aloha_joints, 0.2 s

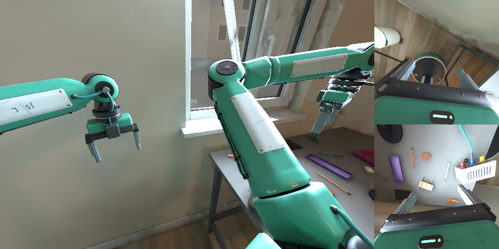R joints 122 12 65 103 55 98 56, 209 -662 277, 0 0 -100, 0 100 0, 110. L joints 113 12 -89 88 -67 96 -103, 537 -39 206, 0 0 -100, 0 -100 0, 110. Torso joints 452. Base. Camera 133 -52 474, 76 -48 -45, -53 -85 0
[1.976, 0.218, -1.554, 1.539, -1.178, 1.684, -1.794, 1.00, 2.126, 0.205, 1.131, 1.795, 0.968, 1.716, 0.974, 1.00, 0.452, 0.000, 0.000, 0.000]

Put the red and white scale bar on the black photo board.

[1.980, 0.219, -1.552, 1.546, -1.176, 1.684, -1.788, 1.00, 2.131, 0.208, 1.128, 1.797, 0.966, 1.715, 0.968, 1.00, 0.452, 0.033, -0.006, 0.035]
